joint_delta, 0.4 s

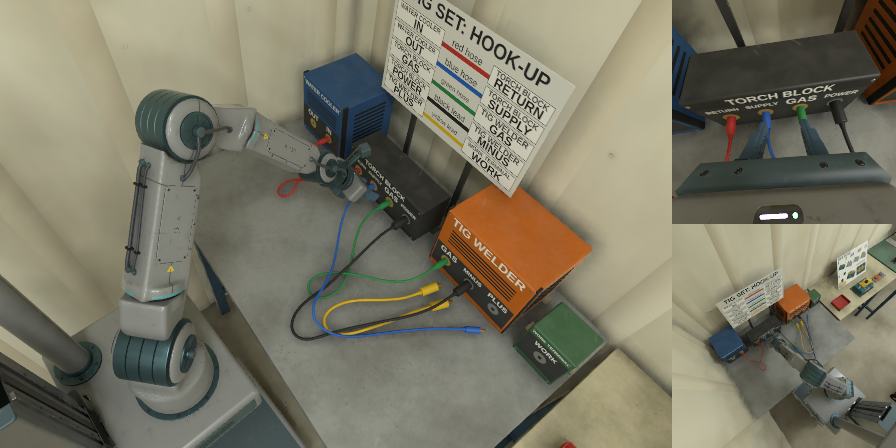R joints -41 36 -34 111 -7 -1 -145, 668 90 967, 67 -11 -73, -17 -99 0, 46. Torso joints 529. Base. Camera 80 -389 1852, 41 41 -81, 75 -66 5

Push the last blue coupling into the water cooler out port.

R609459514537468515513500 B500500500
